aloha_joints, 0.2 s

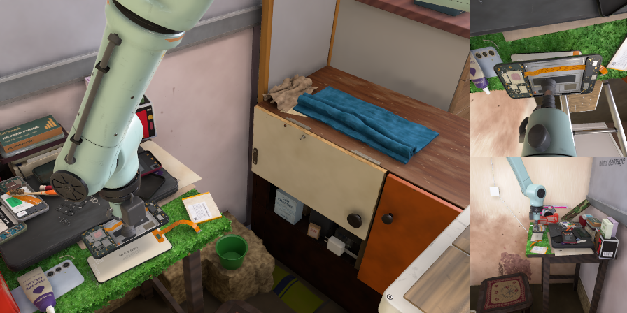R joints -41 73 -3 79 6 28 31, 776 271 55, 0 0 -100, 6 -100 0, 0. Camera 286 479 616, 58 -53 -62, -67 -74 1
[-0.715, 1.280, -0.053, 1.374, 0.110, 0.491, 0.546, 0.00]

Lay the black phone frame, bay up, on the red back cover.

[-0.634, 1.256, -0.025, 1.336, 0.047, 0.552, 0.425, 0.00]
